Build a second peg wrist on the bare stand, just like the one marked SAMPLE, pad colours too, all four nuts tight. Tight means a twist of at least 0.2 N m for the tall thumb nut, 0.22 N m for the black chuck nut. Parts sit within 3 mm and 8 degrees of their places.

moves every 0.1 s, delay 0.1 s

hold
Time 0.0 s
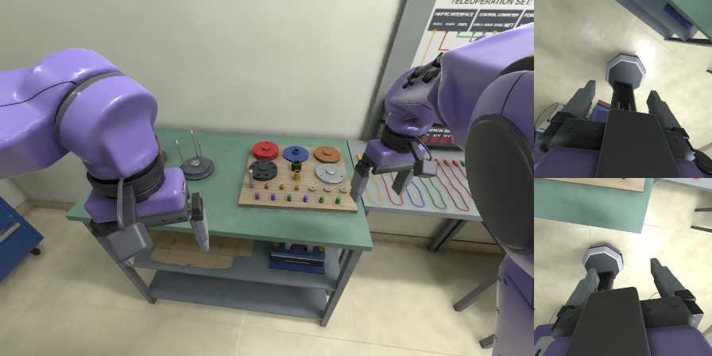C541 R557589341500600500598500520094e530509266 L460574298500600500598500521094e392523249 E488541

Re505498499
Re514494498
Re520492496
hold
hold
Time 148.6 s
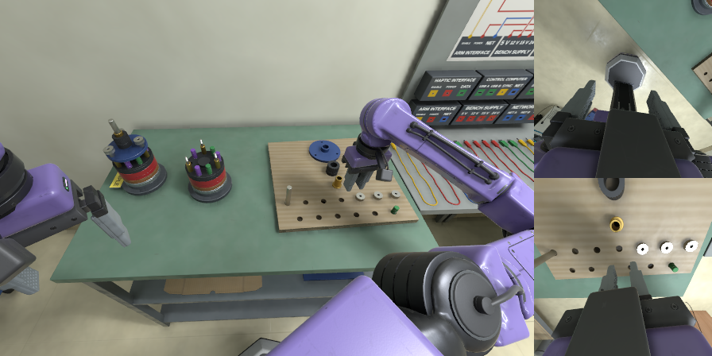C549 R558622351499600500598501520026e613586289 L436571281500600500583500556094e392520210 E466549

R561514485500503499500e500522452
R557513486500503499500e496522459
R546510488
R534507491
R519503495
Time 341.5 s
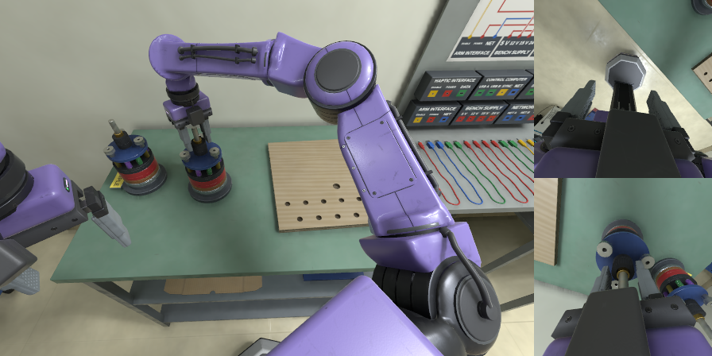C549 R450601372500600500429500430045e523538331 L436572281500600500583500556094e392520210 E466549

R500500500500455501500
R500500500501473500500
hold
hold
hold
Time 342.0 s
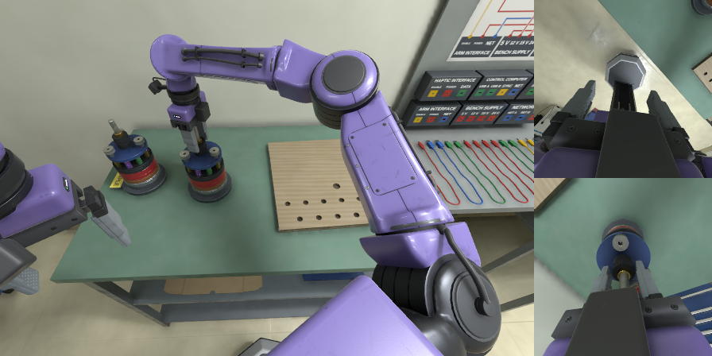C549 R450601372500600500473500404045e525542333 L436572281500600500583500556094e392520210 E466549

hold
R500499500499512500481
R500499500499527500500
R500499500500547500500
R500499500500561500500
R500499500500570500500e493487491
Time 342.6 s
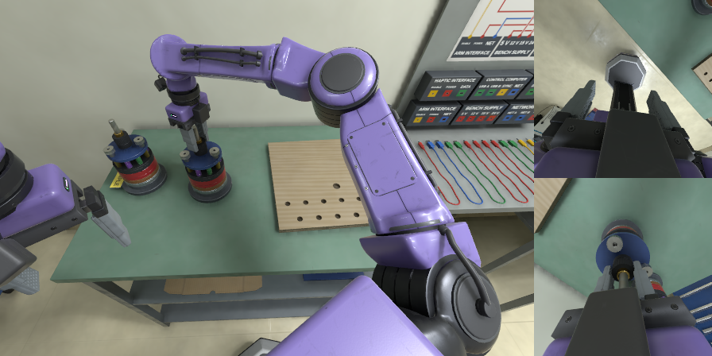C549 R450601372500600500449500414037e524540332 L436572281500600500583500556094e392520210 E466549

R500499500500573500500
R500499500500573500500
R499499500499574500500
R499499500499574500500
R499499500499574500500
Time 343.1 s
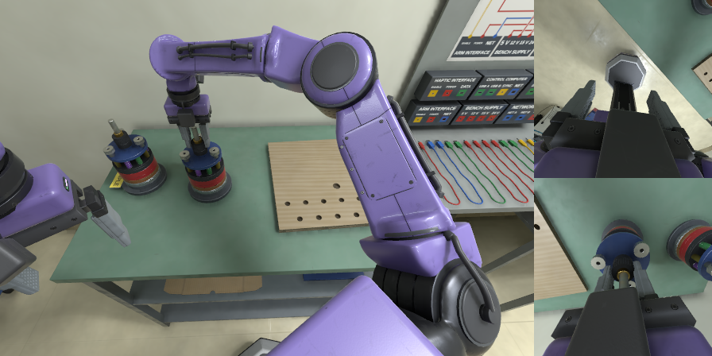C549 R450601372500600500400500506037e521534327 L436571281500600500583500556094e392520210 E466549

R499499500500573500500
R499499500500573499500
R499499500500573499500
R499499500500574499500e487493487
R499499500500574500500
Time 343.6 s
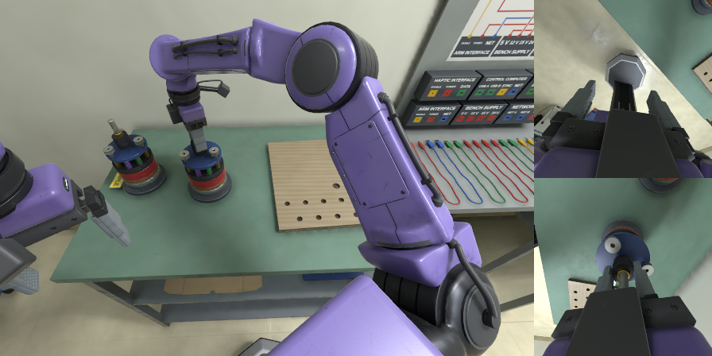C549 R450601372500600500462500592037e515529321 L436571281500600500583500556094e392520210 E466549

R499499500500574500500
R498499500500573500500
R498499501500573500500
R498499501500573500500
R498499501500574500500
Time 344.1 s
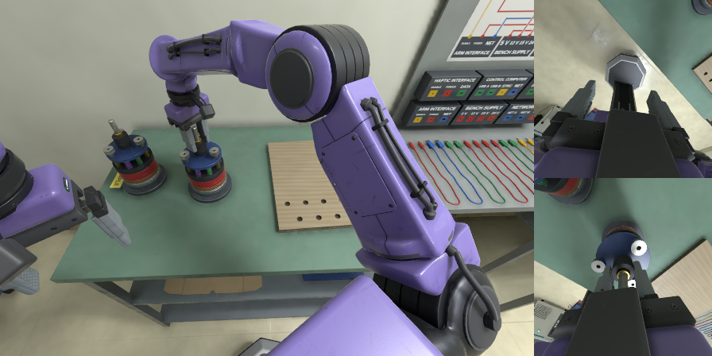C549 R450601372500600500558500581037e509527315 L436572281500600500583500556094e392520210 E466549

R499498501500574500500
R499498501500573500500
R499498501500573500500
R499498501501571500500
R499498501501561500500
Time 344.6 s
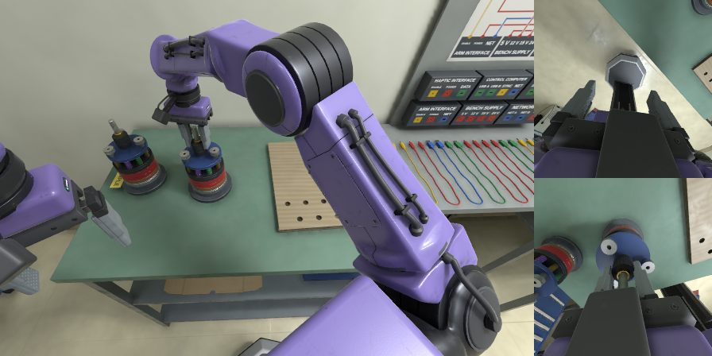C549 R450601371500600499596500472037e503527309 L436572281500600500583500556094e392520210 E466549

R499498501501545500500
R499499501500520500500
R499499501500495500510
R499499501500467500508
R499499500501447500500
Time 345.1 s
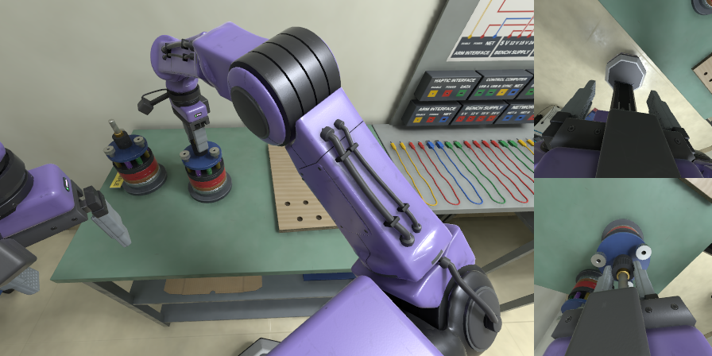C549 R450601372499600500566500424042e500527307 L436572281500600500583500556094e392520210 E466549

R500501500501435500500
R501500499501432500500
R501500500500431500500
R501500500500431499500
R500500500500431499500
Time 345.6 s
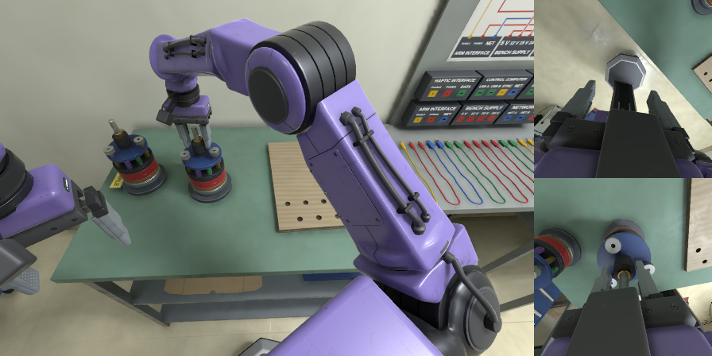C549 R450601372499600500600501505045e505526311 L436572281500600500583500556094e392520210 E466549

R500500500500432500500
R500500500500432500500
R500500500500432500500
R500500500501432500500
R500500500500432500500
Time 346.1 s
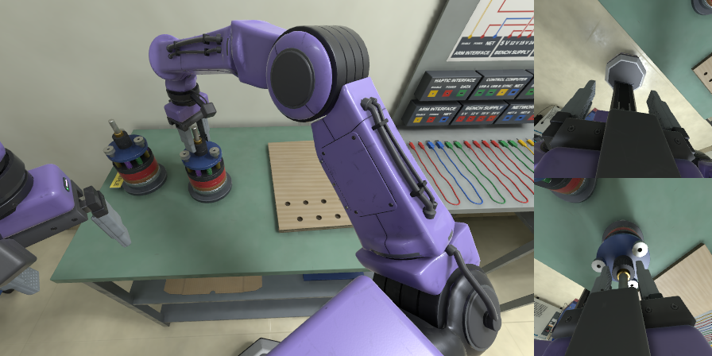C549 R450601372500600500554500584045e511528317 L436572281500600500583500556094e392520210 E466549

R500500500500432500500
R500500500500431500500
R500500500500431500500
R500500500500432501500
R500500499500432501500
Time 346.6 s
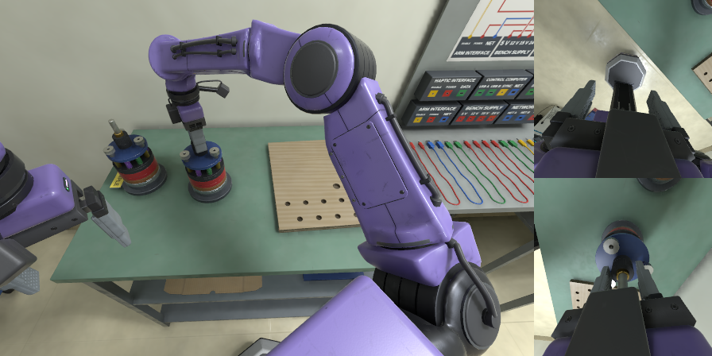C549 R450601372500600500445500584045e516530322 L436572281500600500583500556094e392520210 E466549

R501500500501432501500
R501500500501432500500
R500500500501432500500e511514513
R500500500500432500500
R500500500500432500500
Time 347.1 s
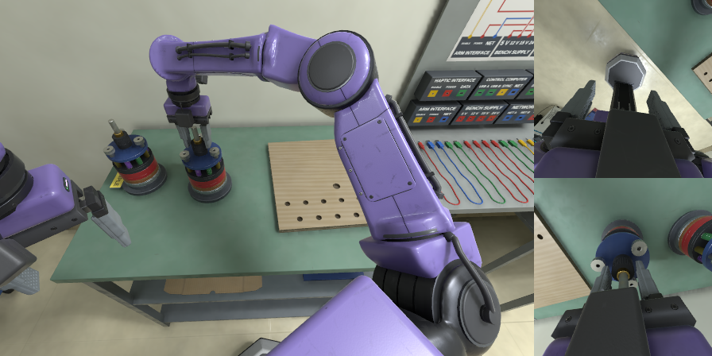C549 R450601372500600500400500505045e521535328 L436572281500600500583500556094e392520210 E466549

R500500500500432500500
R500500500501433500500
R500500500500442500500
R500500500500455500500
R500500500500473500500
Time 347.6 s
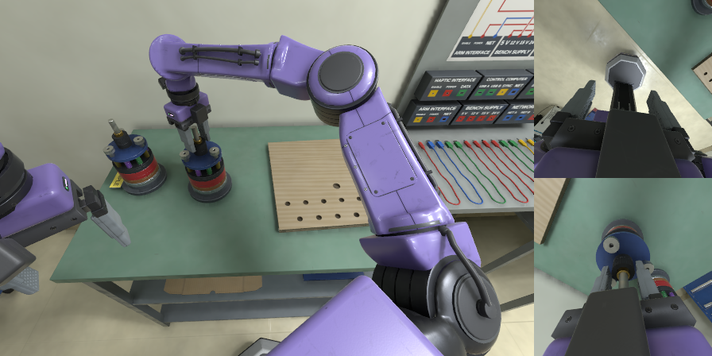C549 R450601372500600500451500413045e524541332 L436571281500600500583500556094e392520210 E466549

hold
hold
hold
R501500500500513500481
R501500500500527500500
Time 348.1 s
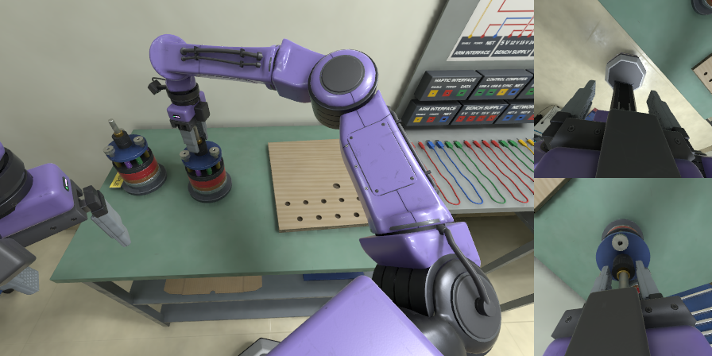C549 R450601372500600500474500404045e524542333 L436571281500600500583500556094e392520210 E466549

R501500500500545500500e498492496
R500500500500557500500
R500500500500564500500
R500500500500567500500
R500500500500567500500
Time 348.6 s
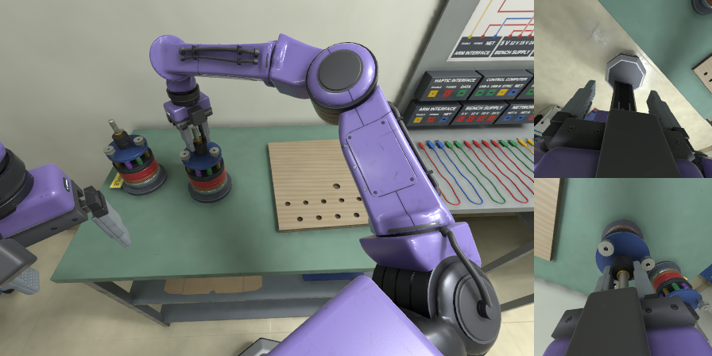C549 R450601372500600500421500439037e523538331 L436572281500600500583500556094e392520210 E466549

R500499499500568500500
R500499499500568500500
R499499499499568500500e491490489
R499499499499567500500
R499499499500567500500
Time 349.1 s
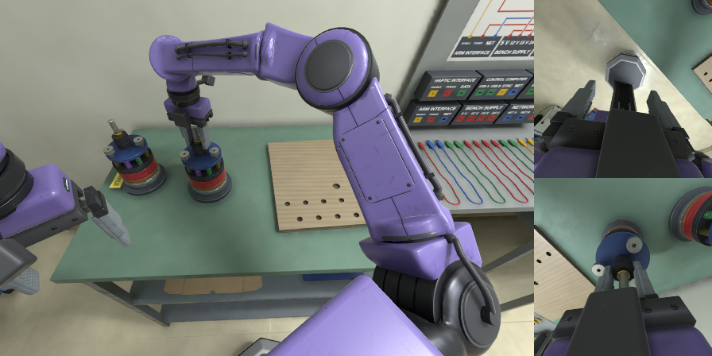C549 R450601372500600500407500537037e519532325 L436572281500600500583500556094e392520209 E466549

R499499500500567500500
R498499500500567500500
R498499500500567500500
R498499500499568500500
R498499500499568500500
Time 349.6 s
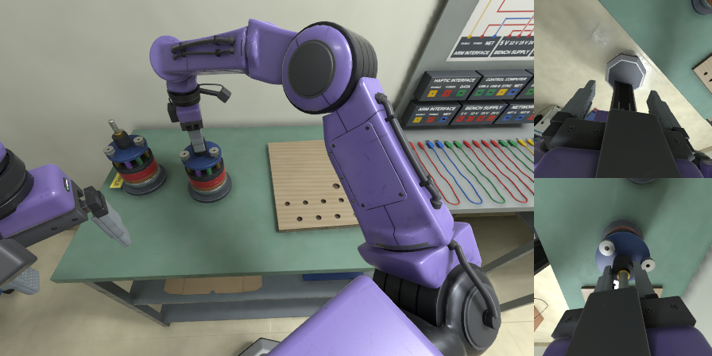C549 R450601372500600500474500596037e514529320 L436572281500600500583500556094e392520210 E466549

R498499500500568500500
R498499501500567500500
R498499501500567500500
R498499501500567500500
R498499501500568500500
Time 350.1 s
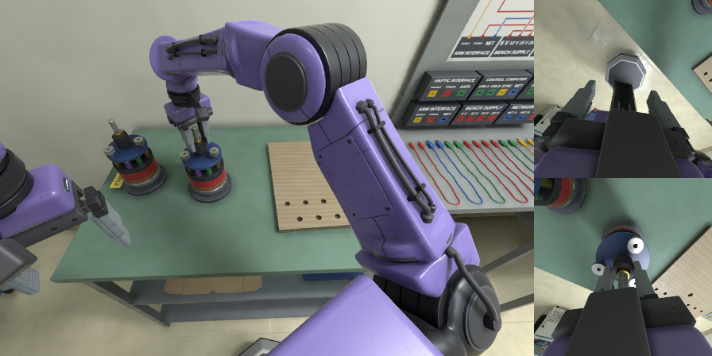C549 R450601371500600500569500572037e508527314 L436572281500600500583500556094e392520210 E466549

R498499501500568500500
R498499501500567500500
R499499501500567500500
R499499501500565500500
R499499501500557500500
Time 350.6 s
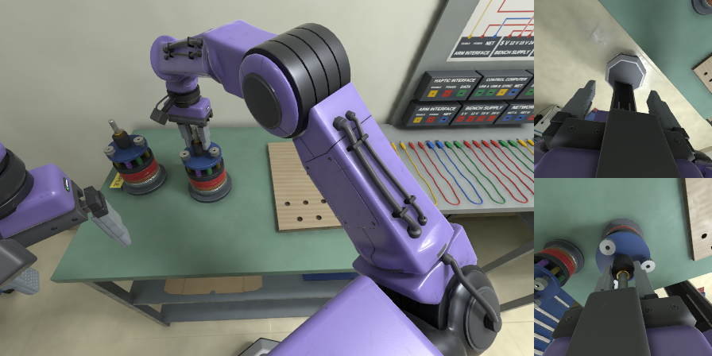C549 R450601371499600499595500468037e502527309 L436572281500600500583500556094e392520210 E466549

R500500500500489500500
hold
hold
R500501500
hold
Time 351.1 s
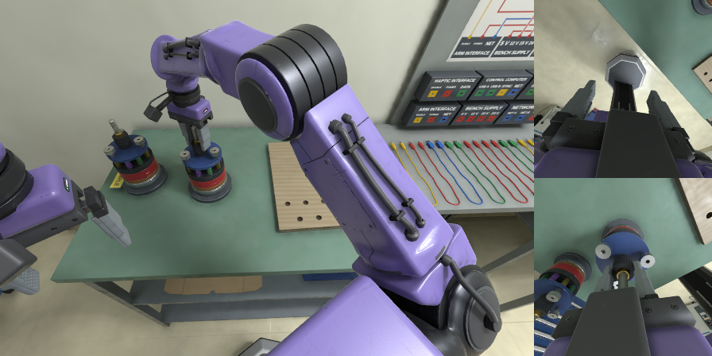C549 R450601372500600499590500457038e502527309 L436572281500600500583500556094e392520210 E466549

R500501499500501500500
R500501500500509500500
R500501500500519500500
R500501500500527500500
R500501500500527500500
R500500500500521500500
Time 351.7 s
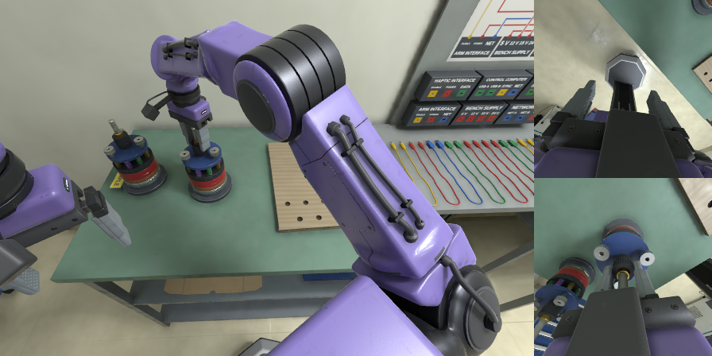C549 R450601371499600499585500447038e501527308 L436572281500600500583500556094e392520210 E466549

R500500500500513500500
R500500500500507500500
hold
hold
R500500500500501500510
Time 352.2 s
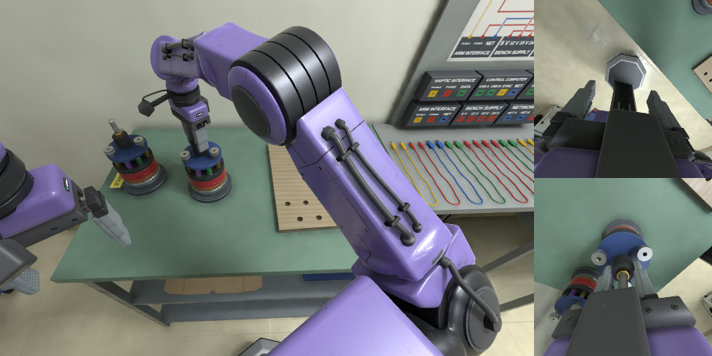C549 R450601371499600500570500428037e500527307 L436572281500600500583500556094e392520210 E466549

R500500500500501500508
hold
hold
hold
R500493500
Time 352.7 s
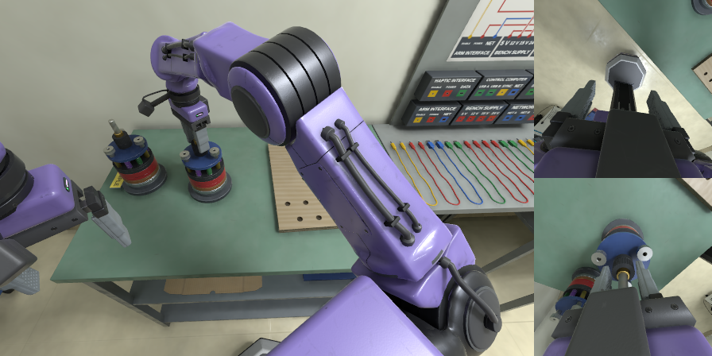C549 R450601371499600500569500428045e500527307 L436572281500600500583500556094e392520210 E466549

R500483500
R500467500
R500454500500500500525
R506448494
R515451484
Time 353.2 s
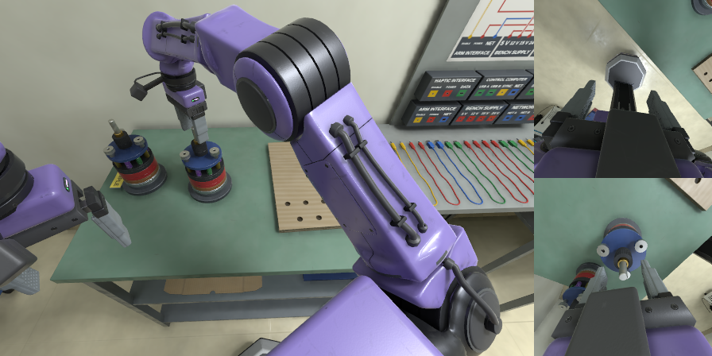C549 R450590371499600500569500428070e502525306 L436572281500600500583500556094e392520210 E466549

R527464471
R536477461
R541488455e534461457
R541493455
R535495461
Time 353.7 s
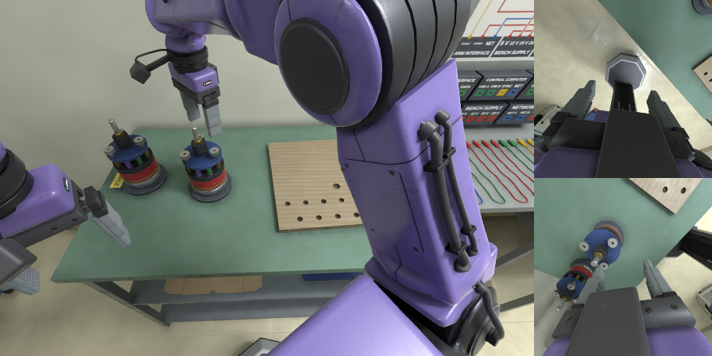C549 R463577358499600500569501428070e511511293 L436572281500600500583500556094e392520210 E466549

R527497471
R517498482
R508500491
hold
hold
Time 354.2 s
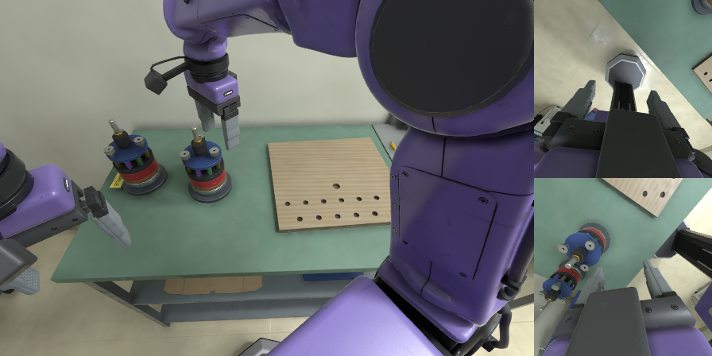C549 R472575348499600500569501428070e521504281 L436572281500600500583500556094e392520210 E466549

hold
hold
hold
hold
hold
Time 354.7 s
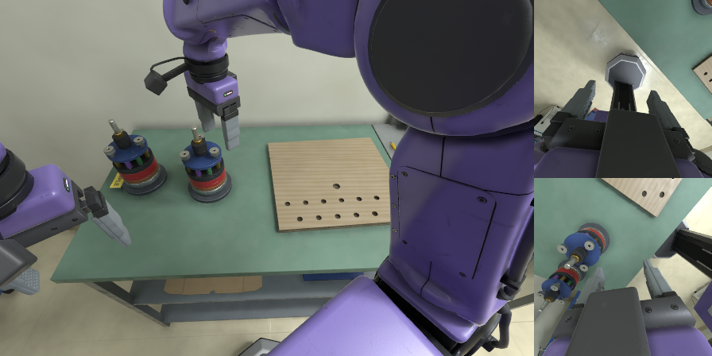C549 R472576347499600500569500428070e521504281 L436572281500600500583500556094e392520210 E466549

hold
hold
hold
hold
hold
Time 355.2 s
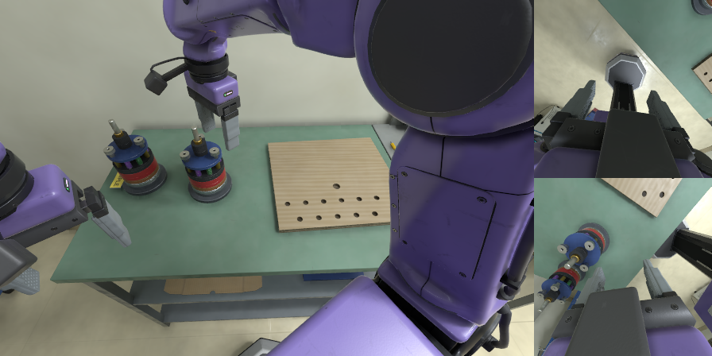C549 R472576347499600499569500428070e521504281 L436572281500600500583500556094e392520210 E466549

done
